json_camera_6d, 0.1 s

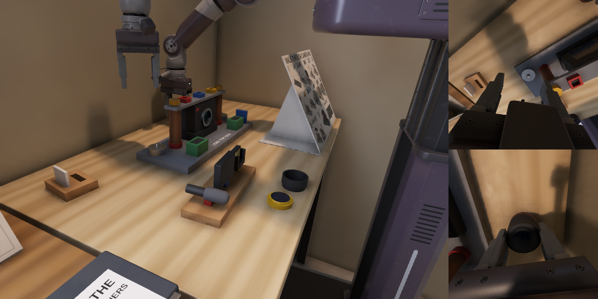R -165 -126 980, -5 91 41, -93 -19 32, 53. L -211 -168 706, -5 92 40, 94 -9 34, 66. Base. Camera 331, 5 -92 -40
{"right": {"position": [-0.165, -0.126, 0.980], "rotation": [-0.369, 0.362, -0.856, -0.928, -0.189, 0.320], "gripper": 0.053}, "left": {"position": [-0.211, -0.168, 0.706], "rotation": [-0.349, -0.391, 0.852, 0.935, -0.093, 0.341], "gripper": 0.066}, "base": [0.000, 0.000, 0.000]}

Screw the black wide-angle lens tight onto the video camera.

{"right": {"position": [-0.165, -0.128, 0.980], "rotation": [-0.368, 0.361, -0.857, -0.928, -0.190, 0.319], "gripper": 0.043}, "left": {"position": [-0.211, -0.168, 0.706], "rotation": [-0.349, -0.391, 0.852, 0.935, -0.093, 0.341], "gripper": 0.066}, "base": [0.000, 0.000, 0.000]}
